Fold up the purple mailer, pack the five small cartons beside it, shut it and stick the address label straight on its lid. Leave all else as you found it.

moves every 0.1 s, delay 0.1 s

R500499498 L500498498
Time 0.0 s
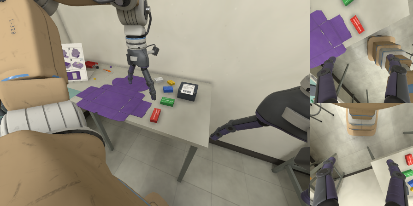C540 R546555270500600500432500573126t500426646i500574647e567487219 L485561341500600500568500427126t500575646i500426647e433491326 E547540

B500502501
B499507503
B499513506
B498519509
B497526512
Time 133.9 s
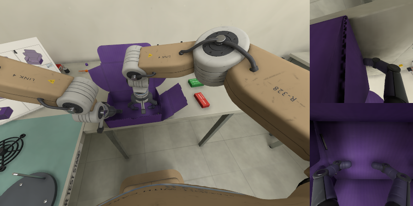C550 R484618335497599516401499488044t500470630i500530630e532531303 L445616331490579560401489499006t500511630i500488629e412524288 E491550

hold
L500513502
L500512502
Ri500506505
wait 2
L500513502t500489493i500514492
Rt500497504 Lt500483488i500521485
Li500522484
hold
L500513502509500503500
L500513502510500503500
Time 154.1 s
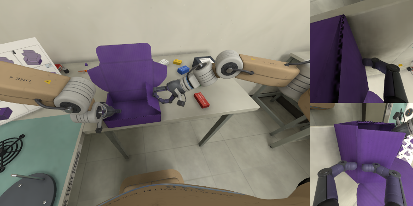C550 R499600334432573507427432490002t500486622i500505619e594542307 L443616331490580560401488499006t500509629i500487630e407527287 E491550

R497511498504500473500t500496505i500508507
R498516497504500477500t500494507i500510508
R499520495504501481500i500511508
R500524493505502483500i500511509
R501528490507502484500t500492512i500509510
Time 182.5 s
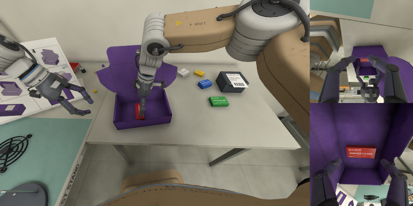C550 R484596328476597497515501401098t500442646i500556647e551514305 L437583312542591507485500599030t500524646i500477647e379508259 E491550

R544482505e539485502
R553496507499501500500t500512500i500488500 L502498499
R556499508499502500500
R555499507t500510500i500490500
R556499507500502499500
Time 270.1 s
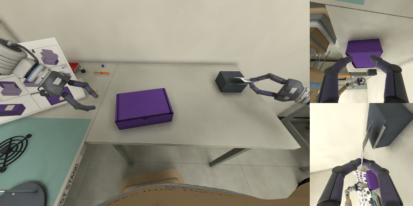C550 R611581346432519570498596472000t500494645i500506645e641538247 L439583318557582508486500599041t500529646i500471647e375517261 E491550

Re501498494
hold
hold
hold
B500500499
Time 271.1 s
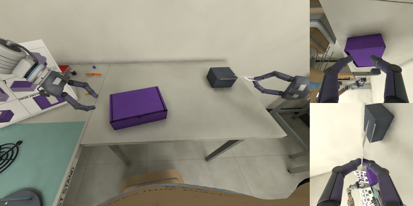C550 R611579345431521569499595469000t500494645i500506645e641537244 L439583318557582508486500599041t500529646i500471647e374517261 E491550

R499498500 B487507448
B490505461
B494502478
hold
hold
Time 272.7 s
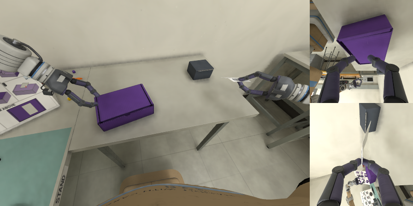C550 R587579342426522564501595469000t500494645i500506645e641536245 L441583322558581508481504598026t500522646i500479647e377517264 E491550

R445497493500495500500 L503499507498496500500t500495500i500506500
R445497492499495500500 L503499507497496500500t500495500i500506500
R445497492499495500500 L503499506497497499500t500495500i500506500
R446497493500495500500 L503499506498497499500t500495500i500507499
R447498493500495500500 L503499507498496499500t500495500i500507499
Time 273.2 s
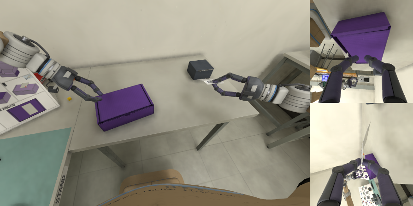C550 R558578339421522556504595468000t500494645i500506645e640540255 L443583326558581507475509596010t500514646i500488647e381518268 E491550

R446497492500495500500 L503499507498496499500t500495500i500506500
R446498492499495499500 L503499506498497499500t500495500i500505500
R446497493500495499500e482512540 L503500506498497499500t500495500
R447497493500495500500 L503500507498496499500t500495498i500507497
R446497493500495500500 L503499507498496500500t500490495i500515493
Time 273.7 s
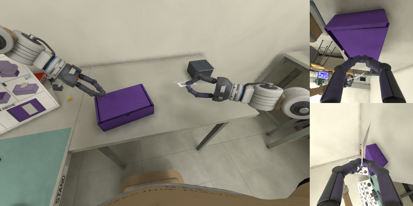C550 R529578335416523549508595469000t500494645i500506645e633547273 L445584330559581507469514594000t500507647i500494647e384519271 E491550

R446498492499495500500 L503499506498497500500t500485492i500523488
R446497492499495500500 L503499506498497499500t500485492i500524487
R447497493500496500500 L503499506498497499500t500485492i500523487
R446498493500496499500e459508537 L503499506498496499500
R448498493500496499500e458506533 L503499506498496499500
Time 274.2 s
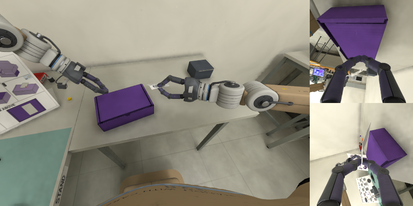C550 R499578331412523540511594468000t500494645i500506645e614554294 L447584334559580508463518591000t500506646i500495647e388519274 E491550

R448498493500495500500e456505529 L503499506498497500500
R450497493500495500500 L502499503499498500500
R453499494500496500500
R467508495
R485516497499499500500
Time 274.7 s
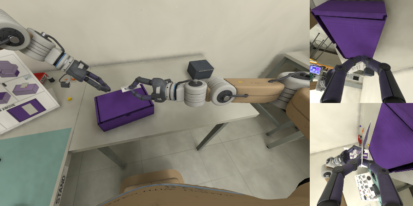C550 R473578328408524532514594469000t500494645i500506645e593558305 L448584336559580508460521589000t500506646i500495647e390519275 E491550

R497513498
hold
hold
hold
hold
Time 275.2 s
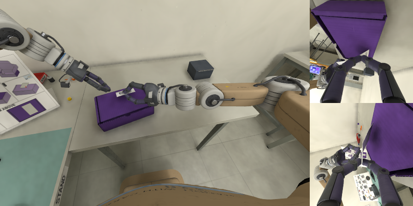C550 R470583328408524532514594468000t500494645i500506645e592560305 L448584337559580508460521589000t500506646i500495647e389519275 E491550

hold
Rt500514493i500482491
R502499499
hold
hold
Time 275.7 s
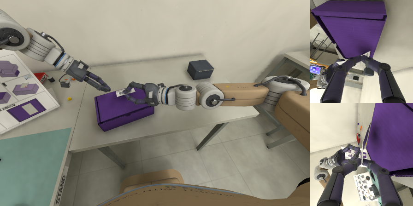C550 R471583328408524532514594468000t500494645i500506646e592560305 L448584337559580508460521589000t500506646i500495647e389519275 E491550

hold
R501504500495500498500 L503500500
R501510499490500495500 L506502502
R502511498487500494500 L507503502
R502511497487500494500 L507503502500501500500
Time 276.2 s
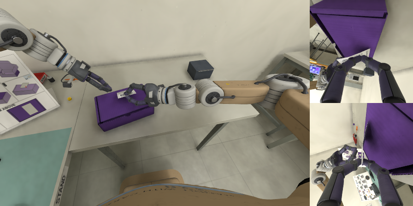C550 R471587327410533528519588457000t500494645i500506646e591558306 L450585338559580508460521589000t500506646i500495647e391520276 E491550

R502510496488500494500 L507502502
R502510495488501494500 L507502502
R502506496492501496500
hold
hold
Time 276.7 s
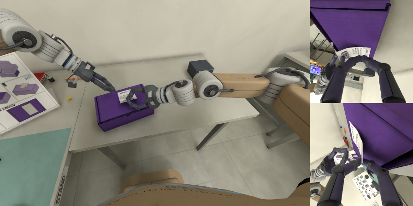C550 R472591326413544523524579443000t500494645i500506646e589555307 L452587339559580507461521590000t500506646i500495647e393521278 E491550

hold
hold
hold
R500499499
hold
hold
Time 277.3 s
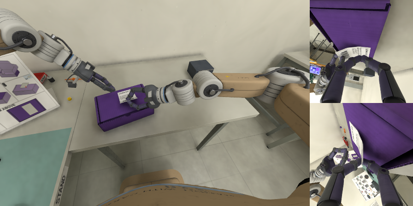C550 R472591326413544523525579443000t500494645i500506646e589555307 L452587339559580507461521590000t500506646i500495647e393521278 E491550

R500498499
hold
L503500499
L514505504
L524511509
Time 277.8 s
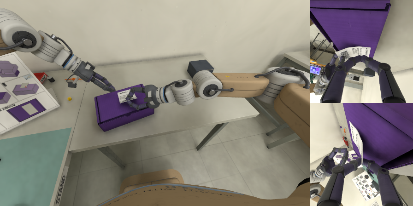C550 R472591326413544523525579444000t500494645i500506646e589554307 L453587339559580508461521590000t500506646i500495647e395522279 E491550

R501499499 L522516508
L514517505
R500499498500499500500 L506515501
L503512499
R500498500 L501506499
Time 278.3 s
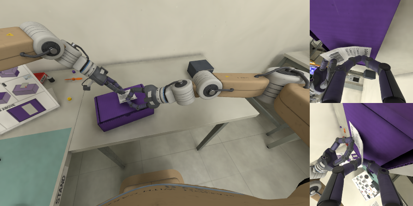C551 R472591326413544522525579444000t500494645i500506646e589554307 L461595343560580507461521590000t500505645i500495647e400527283 E491550

R499498501t500510495i500486493 Lt500486493
R499498502t500504498i500495498
R499497502t500499500i500501500
R499496502t500497500i500503500
R499496502t500499500i500501500
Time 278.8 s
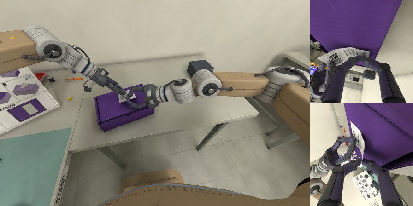C550 R471591327413544522525579444000t500493646i500507646e588554308 L461596343560580508461520590000t500505645i500494647e400527284 E491550

R500496501t500498500i500502500
R500496500t500494500i500506500
R499496501t500489500i500513500
R499496501t500490500i500514500
Ri500513500
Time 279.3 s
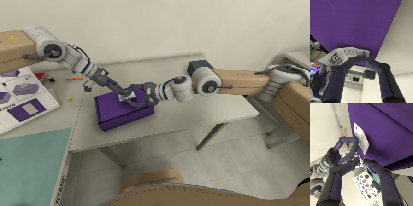C550 R471589328413544522525579444015t500484645i500516646e588553308 L461596343560580508461520590000t500504645i500494647e401527284 E491550

Ri500509500
Ri500505501
hold
Ri500500501
Ri500498501
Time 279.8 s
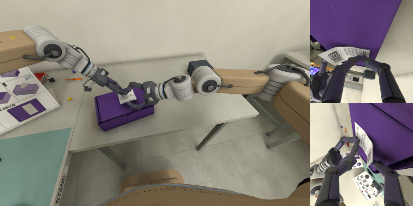C550 R471589328413544522525579444030t500480645i500526646e588553308 L461596343560580508461520590000t500504645i500494647e400527284 E491550

Ri500497501
Ri500497501
Rt500495500i500501500
R501499496
R504499491i500503500
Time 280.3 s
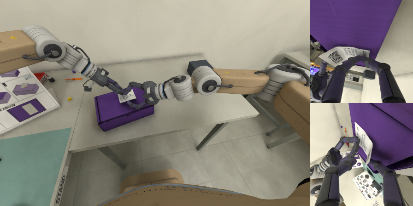C550 R471589328413544522525579444029t500478646i500523647e588553308 L461596343560580508461520590000t500504645i500494647e400527284 E491550

R506499488i500502500
R507498487i500500499e507498499
R507497487i500499500e507497499
R507497488e507498498
R515496498498500499500i500499500e513496496
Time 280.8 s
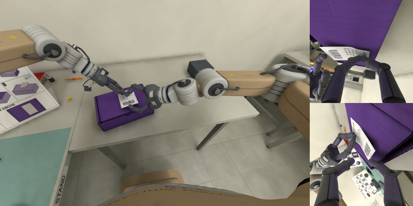C550 R474588322413544522525579444033t500475646i500525647e592552307 L461595343560580508461520590000t500504645i500494647e401527284 E491550

R525496509496500498500e520488495
R527496521494500498500e519486495
R522497528493500497500
R515500529494500497500
R509504527495500498500
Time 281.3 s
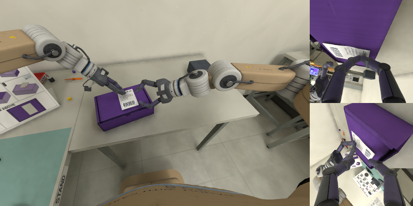C550 R485587331415549519528572437032t500475646i500524647e599546305 L461596343560580508461520590000t500504644i500494647e400527284 E491550

R504508520
R501511512499500499500
R500512505 L498503493
R500510500 L495503488
R500507499 L497504481501497501500
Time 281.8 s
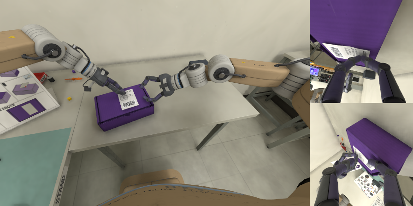C550 R487592339415551516529569434031t500475646i500522646e597548305 L460595342560580508461520590000t500505645i500494647e398527282 E491550

L502504477503492502500
R500505500i500506501 L506504474505490503500
L509504474506489503500
Ri500508502 L510505474505490502500e485501490
Ri500509502 L510505473505490502500
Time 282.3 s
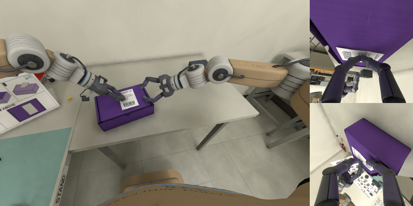C550 R487593339416552516529568433027t500475646i500519645e597548306 L463596332554580525446510584000t500505645i500495647e386528275 E491550

Ri500510502 L510505474506489503500
Ri500510502 L509504475506490503500
Ri500511502 L507497487503493502500
Ri500512502 L503488506
L500486524500499500500
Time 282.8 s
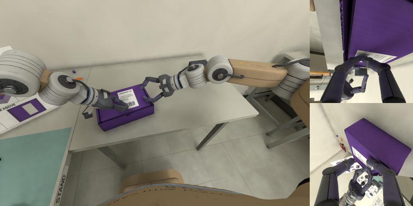C550 R487593339416552516529568433029t500475646i500521646e597548306 L467595324546579540433500575000t500505645i500495647e386526275 E491550

Ri500512501 L499492532
Ri500512501 L497498535
Ri500512501 L497499535
Ri500512501 L498504527
Ri500512501 L500511516
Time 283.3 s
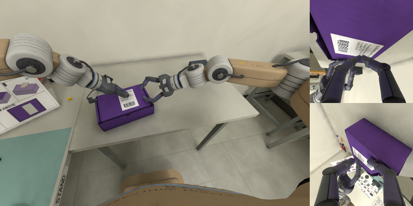C550 R487593339416552516529568433031t500475646i500522647e597548306 L466593341546579540433501575000t500505645i500495647e392527279 E491550

Ri500512501 L503511499
Ri500513501 L507504485501500500500
L510504477e499498499
L511504475e499497499
L511504474e500500500
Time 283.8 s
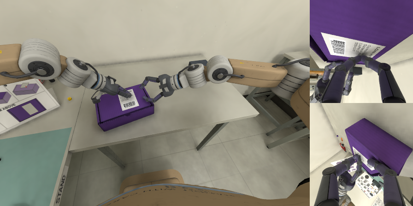C550 R487593339416551516529569433031t500475646i500523647e597548306 L468596340546578541433500574000t500505645i500495647e392528280 E491550

Ri500513501 L512504473
L512504473
L512504474
L509504480
hold
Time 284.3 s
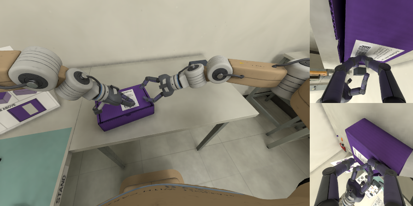C550 R487593339416551516529569433031t500475646i500523646e597548306 L474597327546578542433500574000t500506645i500495646e392528279 E491550

Ri500513501
hold
Ri500514502 L502503496
R503493499 L498490495
R506476500t500497500i500517501 L491472493
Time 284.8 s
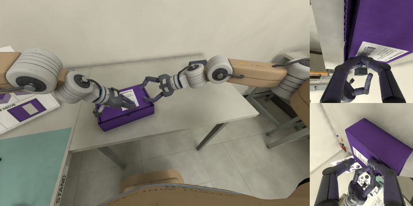C550 R487592339416552516530568433036t500475646i500528648e597547306 L474596325546579541433500574000t500506645i500495647e392527279 E491550

R514465505t500494500i500517499 L476466490t500491495i500516491
R524467510i500500499 L462475484t500507499i500497497
R530473514i500493499 L454483482t500521501i500479500
R532474516i500490499 L450485483t500523501i500474501e464497460
R531475515 L452485483t500517501
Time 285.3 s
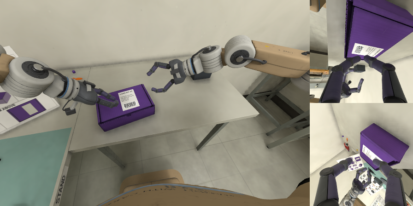C550 R500576345416551517529569434048t500469646i500534647e606539302 L454583318546579541433500574027t500524646i500480646e375521262 E491550

R532476515 L453485483
R523483511 L452485483i500496500
R509492504 L452486483
L451486483
L452486483
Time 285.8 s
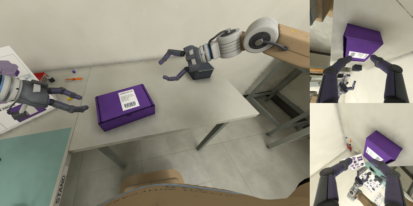C550 R509569350416551516529569434045t500469646i500531646e610535300 L428576310546579541433500574045t500531646i500469647e362524238 E491550

L467489487
L487495494
hold
hold
hold
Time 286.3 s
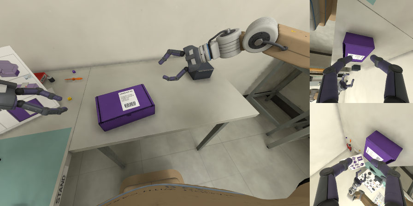C550 R509570350416551516529569434045t500469646i500531646e610535300 L420573307546579541433501575045t500531646i500469647e360526231 E491550

hold
hold
hold
hold
hold
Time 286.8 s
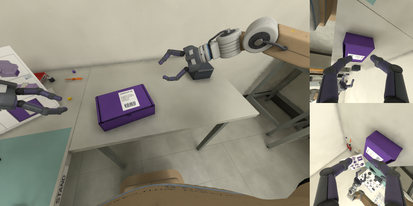C550 R509570350416551516529569434045t500469646i500531646e610535300 L420573307546579541433500575045t500531646i500469647e360526232 E491550

hold
hold
hold
hold
hold
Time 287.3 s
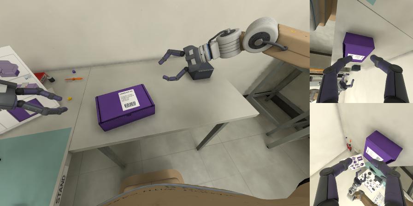C550 R509570350416551516529569434045t500469646i500531646e610535300 L420573307546579541433500575045t500531646i500469647e360526232 E491550

done
